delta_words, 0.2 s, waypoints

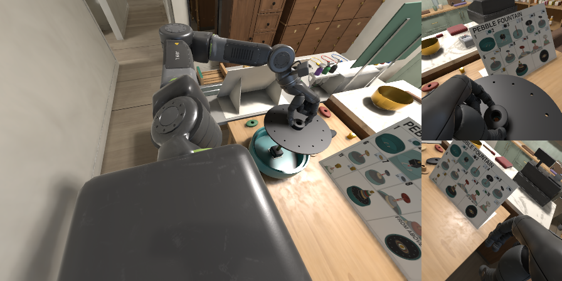R 425 301 -265, -8 99 12, 82 0 57, 30, tips 15 24 124, 24 69 125, 6 70 125, -10 40 66, -22 40 60. L 309 373 325, 2 88 -47, -100 1 -2, 22, tips 16 -20 124, 15 -69 126, 7 -45 63, -10 -43 56, -22 -42 51. Base. Head 75 56. Camera 604, 0 83 55, 100 0 0

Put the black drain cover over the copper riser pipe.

R right 0t500499500i500500500r500500500l500500500 L down 22 tipaway 0 close 15t501478495i503522494m500501501r500499500l501500500 B500500500
